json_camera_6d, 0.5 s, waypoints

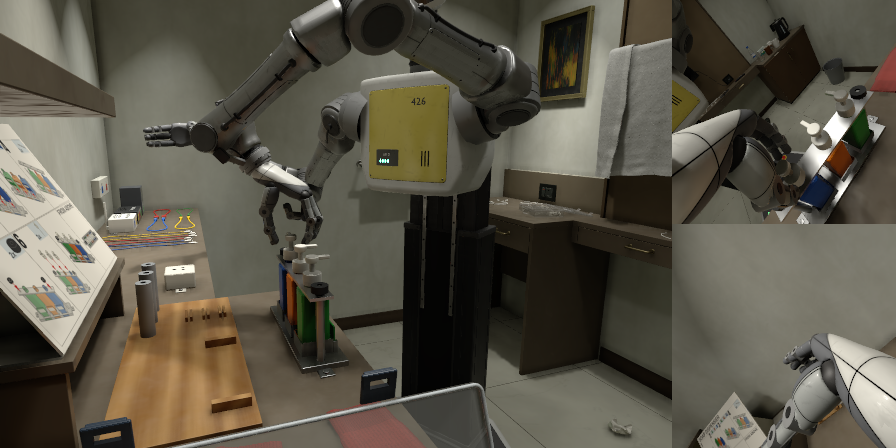R -445 -249 1187, -1 23 -97, -100 9 3, 104, tips 9 -10 133, 25 112 135, 7 113 135, -11 113 131. L -88 26 848, 1 98 19, -100 0 4, 44, tips 14 -21 134, 26 -81 136, 7 -81 136, -11 -43 71. Base. Camera 361, -1 -98 -20
{"right": {"position": [-0.445, -0.249, 1.187], "rotation": [-0.097, -0.968, -0.230, -0.995, 0.092, 0.031], "gripper": 0.104, "thumb": [0.009, -0.010, 0.133], "index": [0.025, 0.112, 0.135], "middle": [0.007, 0.113, 0.135], "ring": [-0.011, 0.113, 0.131]}, "left": {"position": [-0.088, 0.026, 0.848], "rotation": [-0.044, 0.193, -0.980, -0.999, 0.001, 0.045], "gripper": 0.044, "thumb": [0.014, -0.021, 0.134], "index": [0.026, -0.081, 0.136], "middle": [0.007, -0.081, 0.136], "ring": [-0.011, -0.043, 0.071]}, "base": [0.000, 0.000, 0.000]}

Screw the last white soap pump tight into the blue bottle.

{"right": {"position": [-0.445, -0.249, 1.188], "rotation": [-0.095, -0.969, -0.229, -0.995, 0.091, 0.030], "gripper": 0.104, "thumb": [0.009, -0.010, 0.133], "index": [0.025, 0.112, 0.135], "middle": [0.007, 0.113, 0.135], "ring": [-0.011, 0.113, 0.131]}, "left": {"position": [-0.088, 0.045, 0.852], "rotation": [-0.045, 0.195, -0.980, -0.999, 0.002, 0.047], "gripper": 0.044, "thumb": [0.013, -0.020, 0.134], "index": [0.026, -0.081, 0.136], "middle": [0.007, -0.081, 0.136], "ring": [-0.011, -0.043, 0.071]}, "base": [0.000, 0.000, 0.000]}
